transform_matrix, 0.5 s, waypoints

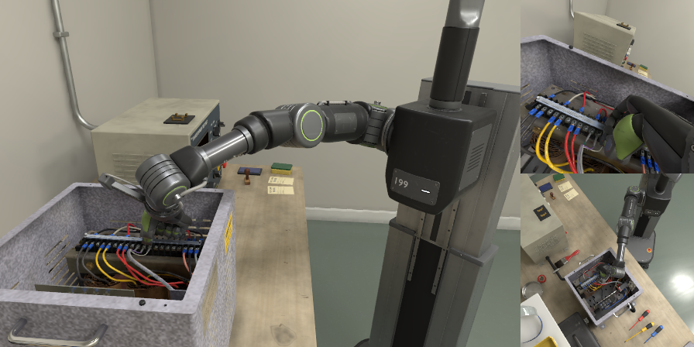R 605 -290 255, 33 -20 -92, -77 -62 -14, 0, tips 18 44 96, 22 56 95, 7 50 66, -12 46 59, -26 44 54. Camera 845 321 673, -60 -69 -39, -76 65 1
matrix: 0.545 -0.772 0.328 0.605 -0.759 -0.620 -0.198 -0.290 0.356 -0.141 -0.924 0.255; gripper: 0.000; thumb: 0.018 0.044 0.096; index: 0.022 0.056 0.095; middle: 0.007 0.050 0.066; ring: -0.012 0.046 0.059; little: -0.026 0.044 0.054

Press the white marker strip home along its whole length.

matrix: 0.546 -0.772 0.325 0.604 -0.760 -0.620 -0.196 -0.290 0.353 -0.140 -0.925 0.245; gripper: 0.001; thumb: 0.019 0.047 0.096; index: 0.023 0.054 0.094; middle: 0.007 0.050 0.065; ring: -0.012 0.048 0.058; little: -0.026 0.045 0.054
